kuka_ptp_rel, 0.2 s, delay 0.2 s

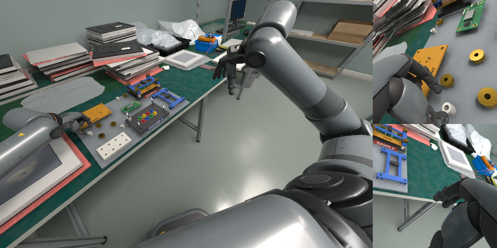R joints 25 71 3 133 67 -97 46, 504 -291 264, 0 0 -100, 100 0 0, 96, tips 17 -13 122, 29 106 123, 6 107 125, -18 107 121. L joints 28 73 -35 104 58 -49 26, 633 338 51, 7 -1 -100, -97 21 -7, 17, tips 17 -24 123, 26 -69 125, 6 -44 75, -13 -40 66. Torso joints 524. Base. Camera 125 -22 526, 63 -19 -75, -29 -96 0

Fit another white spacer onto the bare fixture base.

R: PTP_REL {A1 0.10, A2 0.00, A3 -0.14, A4 -0.06, A5 -0.03, A6 0.02, A7 0.01}
L: PTP_REL {A1 0.05, A2 -0.07, A3 -0.03, A4 -0.11, A5 0.03, A6 -0.01, A7 -0.07}
L: GRIP(16.7)
